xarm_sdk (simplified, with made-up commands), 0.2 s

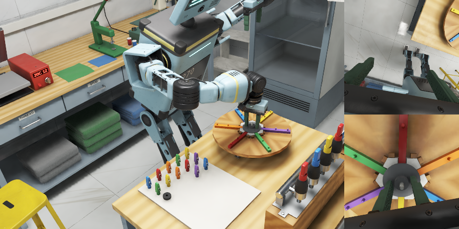R 476 -108 109, 0 0 -100, -99 -15 0, 36. L 276 256 399, 0 0 -100, 0 -100 0, 110. Base. Camera 1028 -1241 1023, -55 62 -56, 78 61 -8
right.set_servo_cartesian([476.3, -108.5, 109.4, 179.7, 0.1, -81.5])
right.set_gripper_position(278)
left.set_servo_cartesian([276.2, 256.5, 399.5, 179.9, 0.0, 0.1])
left.set_gripper_position(850)
base.move(0.0, 0.0, 0.0)

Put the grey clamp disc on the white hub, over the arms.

right.set_servo_cartesian([476.4, -108.5, 109.6, 179.8, 0.1, -81.5])
right.set_gripper_position(290)
left.set_servo_cartesian([276.5, 256.6, 399.5, 179.9, 0.0, 0.1])
